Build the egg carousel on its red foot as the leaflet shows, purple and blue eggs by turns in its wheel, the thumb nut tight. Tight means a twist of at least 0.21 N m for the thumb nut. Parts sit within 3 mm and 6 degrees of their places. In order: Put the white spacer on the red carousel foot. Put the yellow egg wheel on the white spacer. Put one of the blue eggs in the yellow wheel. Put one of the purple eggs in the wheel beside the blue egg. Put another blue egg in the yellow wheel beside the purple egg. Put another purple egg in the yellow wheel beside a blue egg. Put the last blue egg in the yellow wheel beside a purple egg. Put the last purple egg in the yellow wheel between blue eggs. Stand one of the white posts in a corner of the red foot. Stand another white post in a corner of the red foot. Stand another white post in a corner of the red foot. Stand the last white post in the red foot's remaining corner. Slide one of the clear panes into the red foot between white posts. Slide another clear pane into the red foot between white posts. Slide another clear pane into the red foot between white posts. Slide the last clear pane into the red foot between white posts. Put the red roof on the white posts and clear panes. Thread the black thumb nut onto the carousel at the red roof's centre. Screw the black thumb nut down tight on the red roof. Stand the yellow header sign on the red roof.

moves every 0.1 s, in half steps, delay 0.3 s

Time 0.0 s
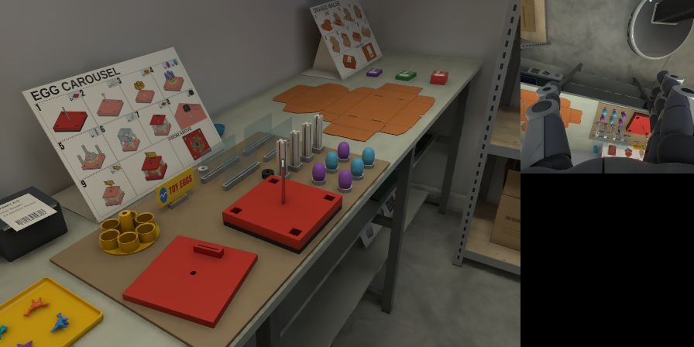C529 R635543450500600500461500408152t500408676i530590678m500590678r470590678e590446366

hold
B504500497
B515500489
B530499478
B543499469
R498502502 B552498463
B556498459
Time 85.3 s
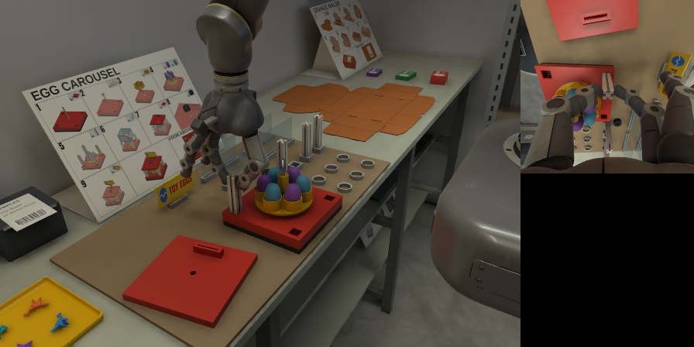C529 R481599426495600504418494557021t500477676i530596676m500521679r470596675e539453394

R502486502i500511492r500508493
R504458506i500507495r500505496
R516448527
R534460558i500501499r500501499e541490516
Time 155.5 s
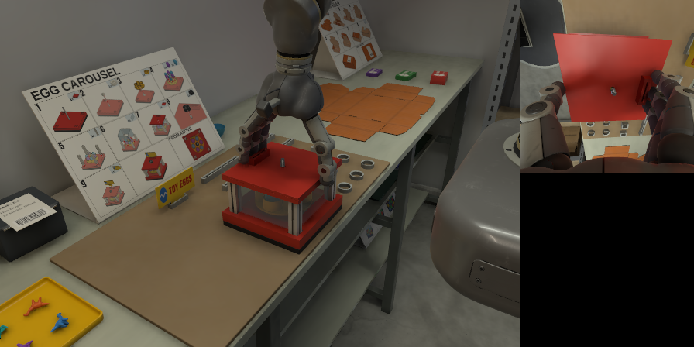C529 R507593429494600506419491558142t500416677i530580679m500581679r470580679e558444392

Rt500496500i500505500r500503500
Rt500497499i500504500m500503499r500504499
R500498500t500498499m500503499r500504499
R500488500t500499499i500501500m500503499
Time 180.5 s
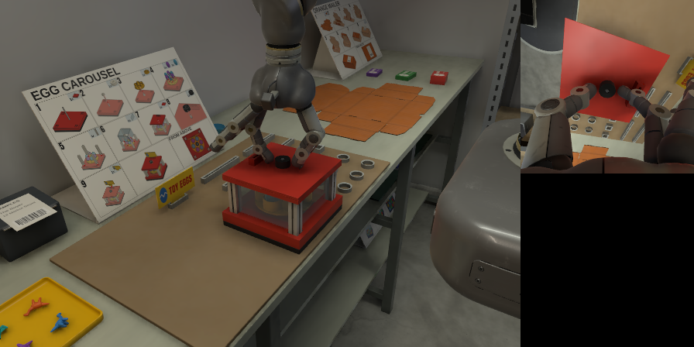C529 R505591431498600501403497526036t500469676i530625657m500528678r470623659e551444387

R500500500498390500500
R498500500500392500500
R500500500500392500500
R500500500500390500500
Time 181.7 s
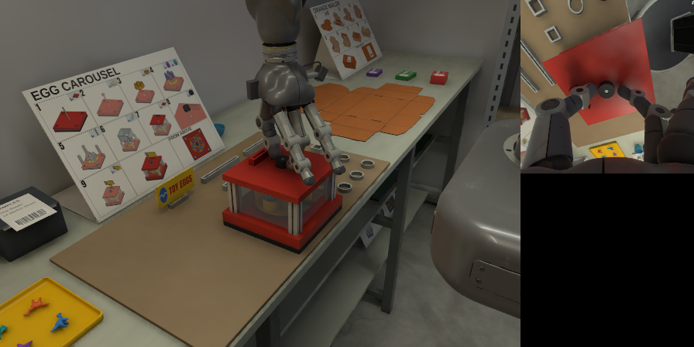C529 R505591431501600498555498417036t500469676i530625657m500528678r470623659e568451405

R500500500500500500500
hold
Rt500505500m500496500
Rt500506500m500495500
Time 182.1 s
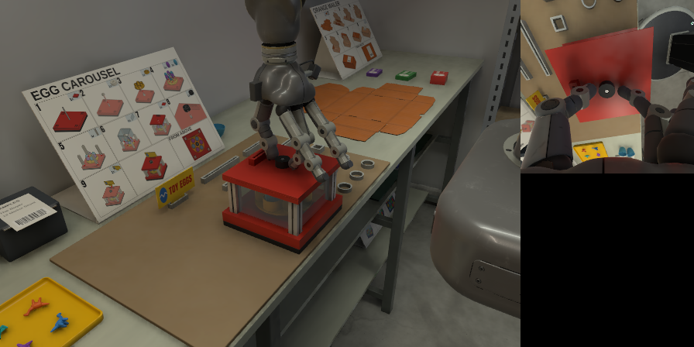C529 R505591431502600498565498424036t500469676i530625657m500528678r470623659e569452406

Rt500506500m500495500
Rt500506500m500495500
Rt500502499m500499500
Rt500505498i500498501m500494498r500501499
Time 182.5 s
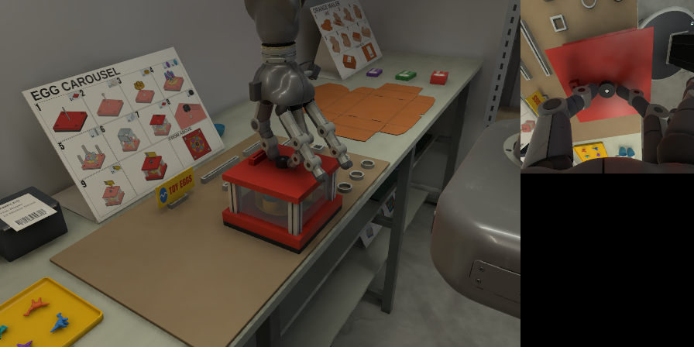C529 R505591431502600498565498424028t500473676i530625657m500525678r470623659e569452406

Rt500508497i500493506m500489496r500497503
Rt500511496i500493506m500485494r500493506
R502500498500504500500i500492506m500486495r500491507
R502500498500528500500i500492506r500491507
R500500498500556500500i500492506r500493505
R500500498500582500500i500492505r500493505
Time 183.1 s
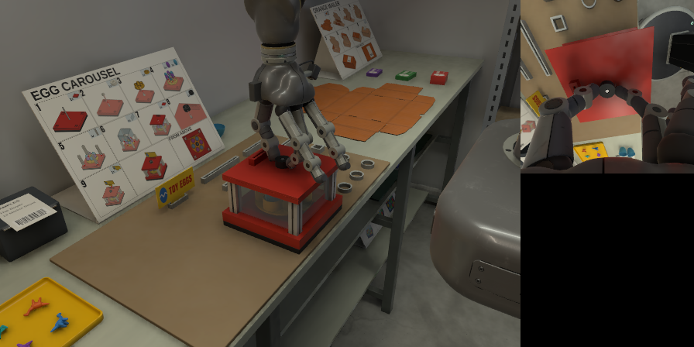C529 R505591431502600498565498424025t500475676i530619661m500523678r470620661e569452406

R500498498500602500500i500492505
R502498498500612500500i500492505r500496502
R500500500500614500500i500492505r500499501
R500500500500612500500i500492504r500499501
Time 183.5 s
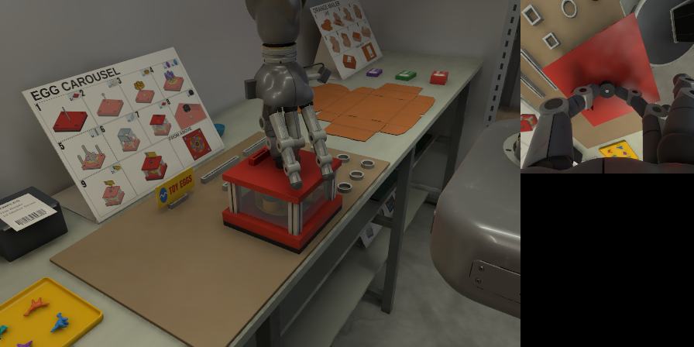C529 R505591431501600498531498405024t500475676i530610668m500522677r470610669e567450404

R502498498500610500500i500495502r500497502
R500498498500608500500i500497501r500499500
R500500500500608500500i500497501r500502499
R500500500500608500500
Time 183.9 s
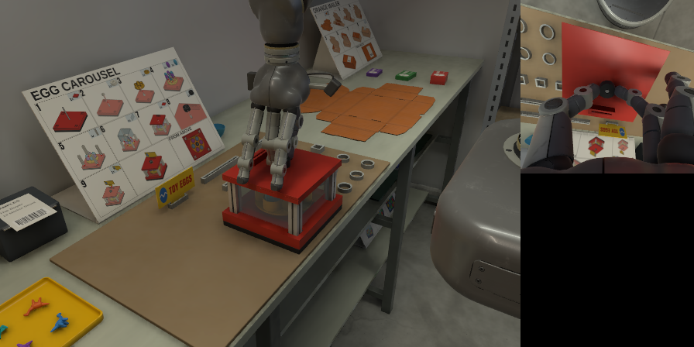C529 R505591431499600498448498415024t500475676i530600674m500523677r470608671e561447398

R500498500500606500500
R500498500500606500500
R500500500500606500500
R500500500500606500500
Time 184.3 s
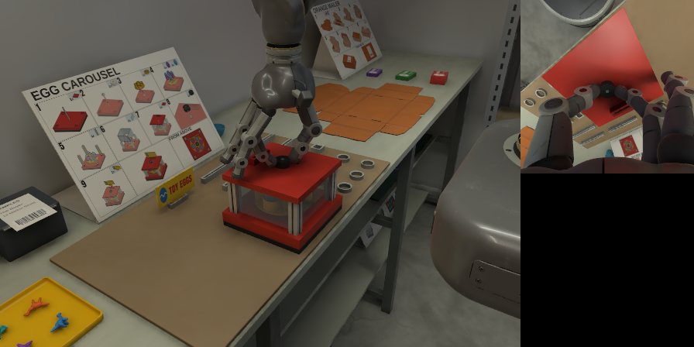C529 R505591431497600500402497481024t500475676i530595676m500523677r470604673e556445393

R500498500500606500500
R500498500500606500500
R502500500500610500500
R502500500500612500500
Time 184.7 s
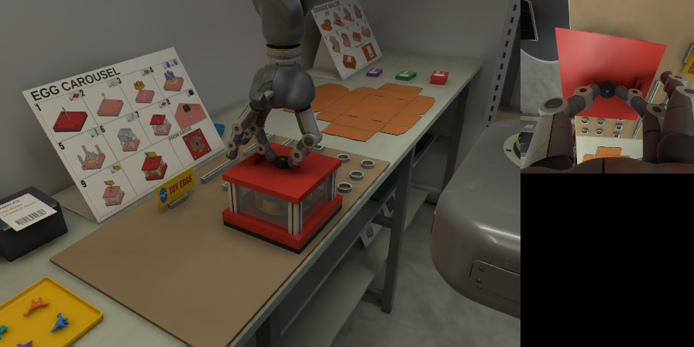C529 R505591431498600501420497559024t500475676i530595676m500523677r470606672e550444387

R500498500500612498500
R500498500500610498500
R500500500502610500500e475502482
R502500500502612500500
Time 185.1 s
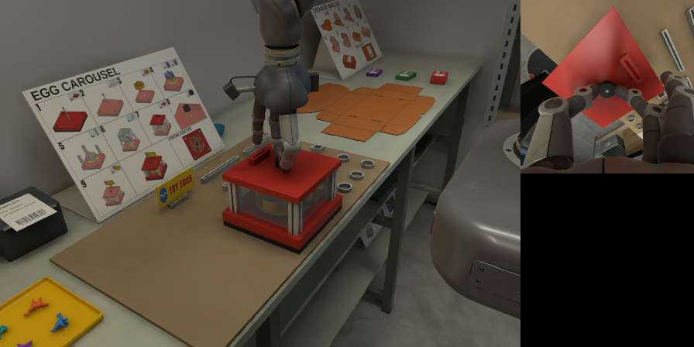C529 R505591431499600502491498600024t500475676i530595676m500523677r470606671e543444382

R502500500500612500500
R502500500500612500500
R502498500500612500500
R502500500500610500500
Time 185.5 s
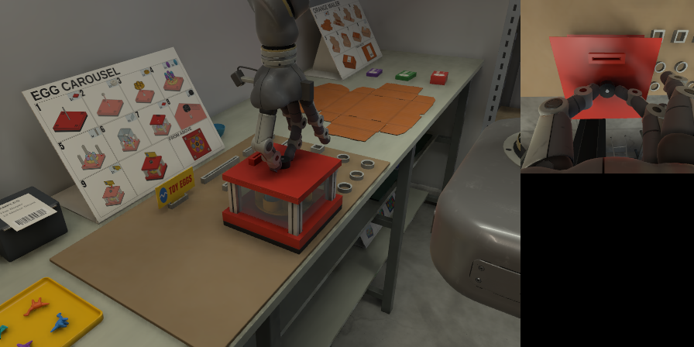C529 R505591431502600502570497572024t500475676i530595676m500522677r470606671e537445377

R502500500500610500500
R502498498500612500500
R502500498500612498500
R500500500500604498500
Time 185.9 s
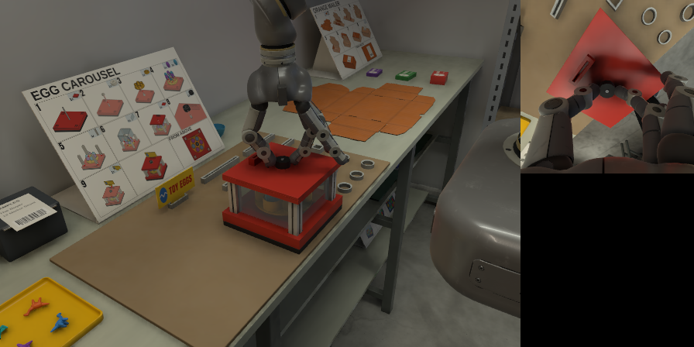C529 R505591431502600500600498494024t500475676i530595676m500522677r470606671e530447373

R500498498500594500500e477512479
R502498498500574500500
R502500500500550500500
R500498498500526500500e483508487
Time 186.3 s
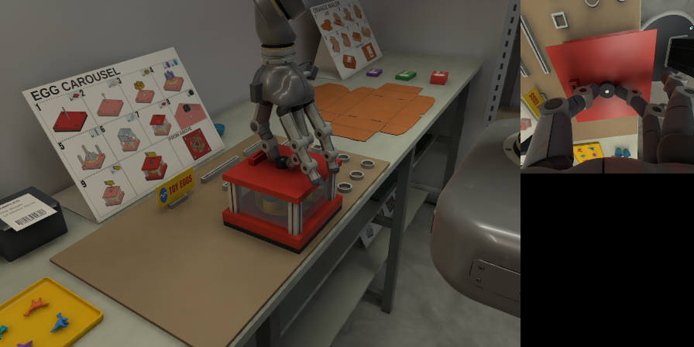C529 R505591431502600498561497421024t500475676i530595676m500522677r470606671e522450367

R500498498500508500500
hold
hold
R500498500500490500500t500507498m500490497r500501499
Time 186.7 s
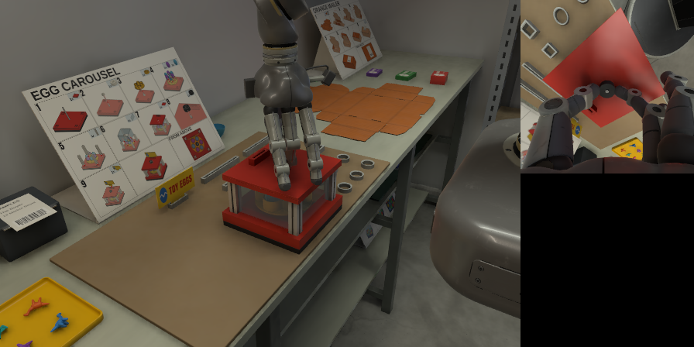C529 R505591431500600497524497403024t500475676i530595676m500522677r470606671e519452364

R500498500500478500500t500502499m500497499r500501500
R500498498500460500500t500499500m500501500r500501500
R500500498500440500500t500498500m500502500
R500500500500418500500t500497500m500503500
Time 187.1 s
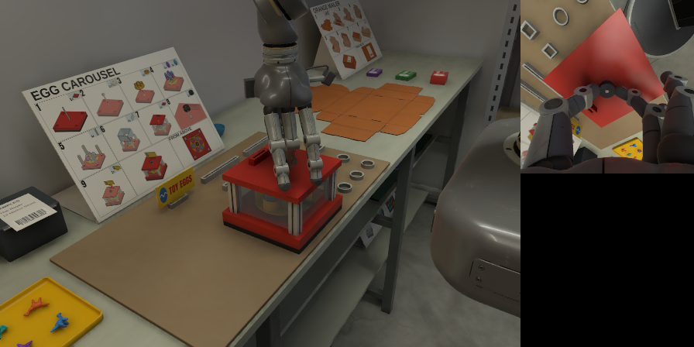C529 R505591431501600497526497404024t500475676i530595676m500523678r470606672e518452364

R500498500500400500500t500497500m500503500
R500500500500392500500
R500500500500390500500t500498500i500514493m500502500r500508494
R502500500500390500500i500520489r500514489
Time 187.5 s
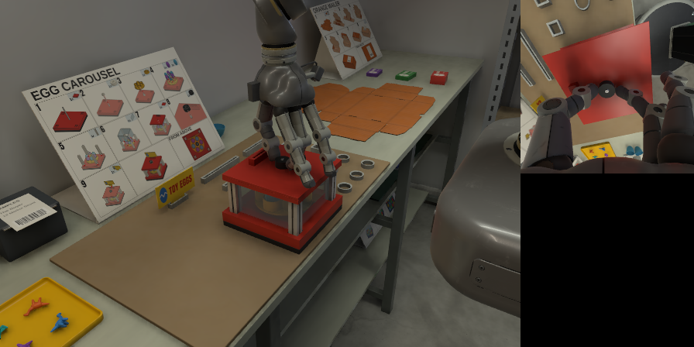C529 R505591431502600498566497425030t500472676i530595676m500525678r470606672e522450367

R500498500500390500500i500519489r500513490
R500500500500390500500i500513491r500511491
R500500498498390500500i500509493m500501500r500507494
R502500500498390500500i500507494
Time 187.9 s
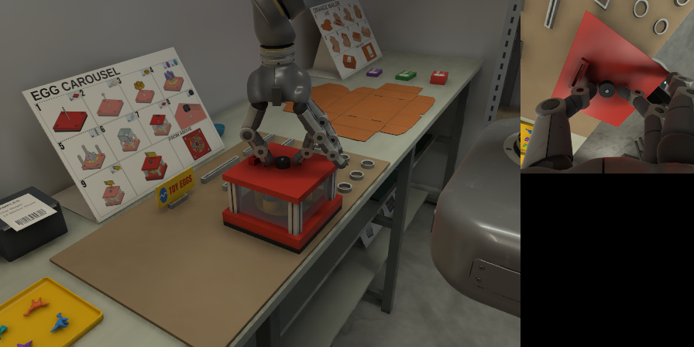C529 R505591431503600500600497499034t500470676i530607670m500527678r470609670e529447372

R502500500500390500500
R500498500500390500500i500503497r500513489
R500498500500390500500
R500500500500392500500r500510492e538496528
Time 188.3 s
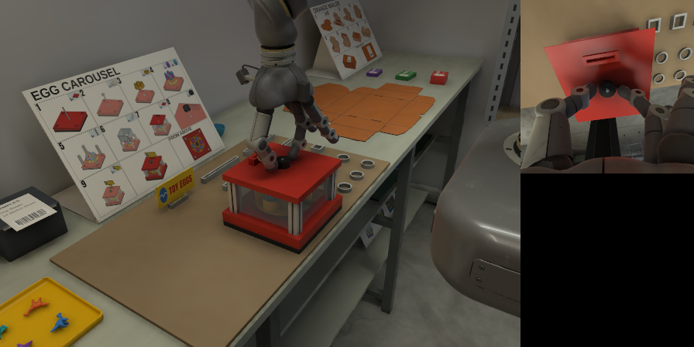C529 R505591431502600502566497575036t500470676i530621660m500528678r470614666e536445377

R502500500498392500500r500503497
R502500500498390500500
R500500500498390500500
R500500500500390500500
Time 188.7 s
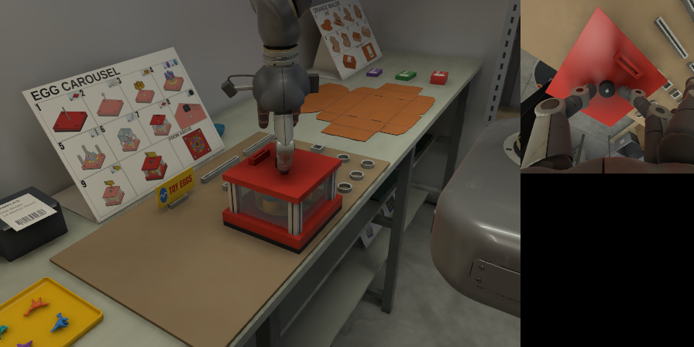C529 R505591431500600503487497599036t500470676i530624657m500529678r470624657e543444382

R500500500500390500500
R502500500498390500500
R500500502498392500500
R500500502500390500500
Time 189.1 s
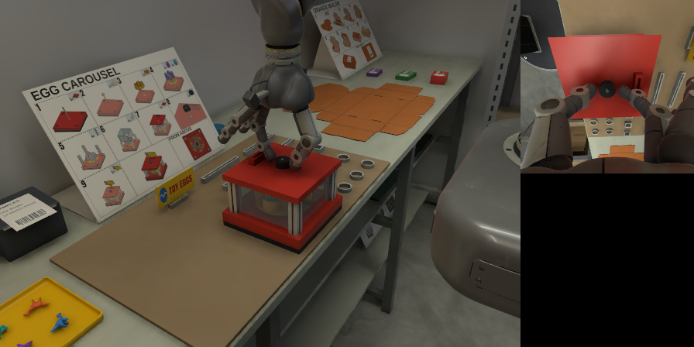C529 R505591431498600502417497555036t500470676i530624657m500529678r470625657e550444387

R500500500500390500500
R500500500500392500500
R500500500500390500500
R500500500500390500500
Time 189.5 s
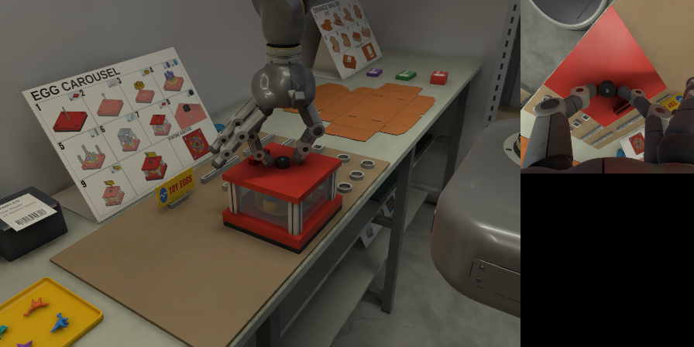C529 R505591431498600499404498473036t500470676i530624657m500529678r470625657e556445393

R500500500500390500500
R500500500498392500500
R500500500498392500500
R500502500500400500500
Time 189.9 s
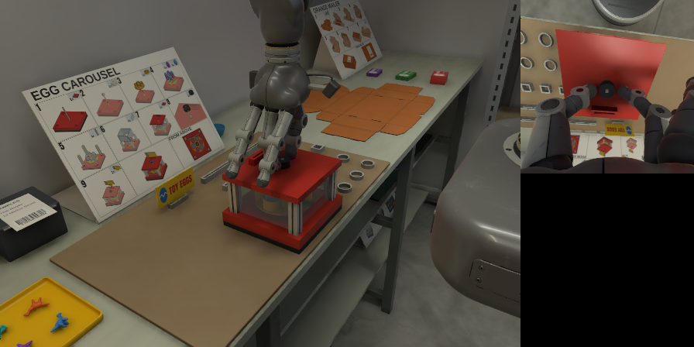C529 R505591431499600498457498410036t500470676i530624657m500529678r470625657e561447399

R498500500500414500500
R498500500500438500500
R500500502500462500500
R500500500500482500500
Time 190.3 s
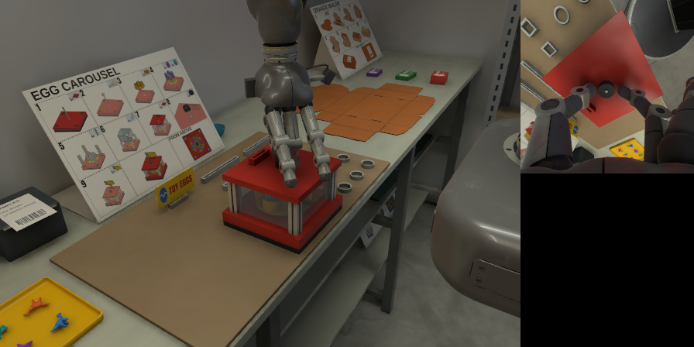C529 R505591431501600497536497407036t500470676i530624657m500529678r470625657e566450404

hold
hold
hold
Rt500505500m500496500
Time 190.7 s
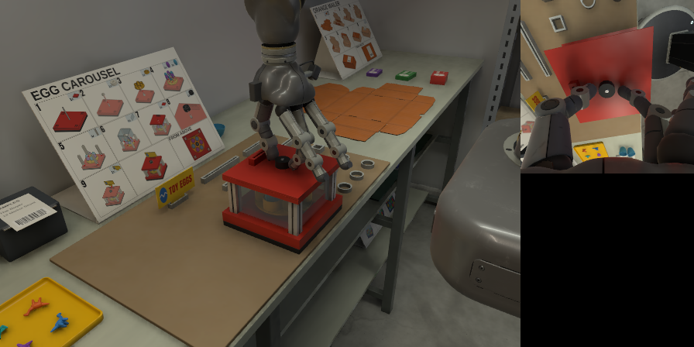C529 R505591431502600498565497424036t500470676i530624657m500529678r470625657e568451406

Rm500495500
Rt500505500
Rt500502500m500495500
Rt500500499m500495500
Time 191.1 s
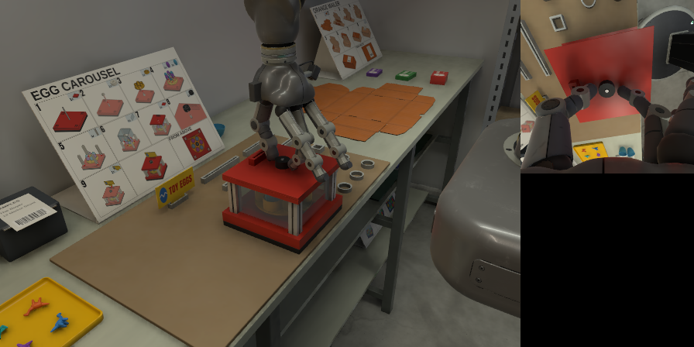C529 R505591431502600498565497424032t500472676i530624657m500527678r470625657e568451406

Rt500505498m500494498r500499501
Rt500515495i500495505m500481493r500494505
Rt500523491i500493506m500470486r500493506
R500500500500504500500t500525490i500493506m500467484r500492506
R502498500500526500500i500490508m500466483r500492506
R502498500500554500500i500494504m500466484r500492506
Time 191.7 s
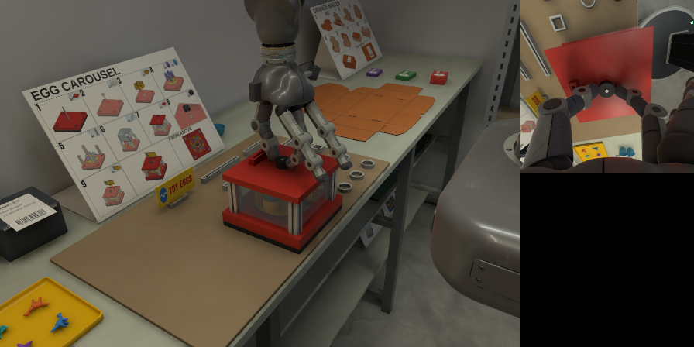C529 R505591431502600498565497424025t500474676i530624658m500522678r470623658e568451406

R502500498500582500500i500496503r500492505
R502498498500602500500i500497502r500492505
R502498498500610500500i500496503r500492505
R502498498500610500500i500498501r500492505
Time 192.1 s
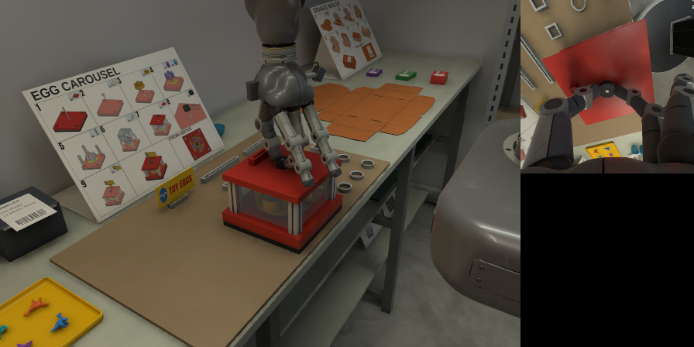C529 R505591431501600497548497412023t500476675i530611668m500522677r470613666e567451405

R502500498500610500500r500492505
R502500498500610500500
R500498498500610500500i500497502r500496502
R500498500500610500500i500495503r500499500
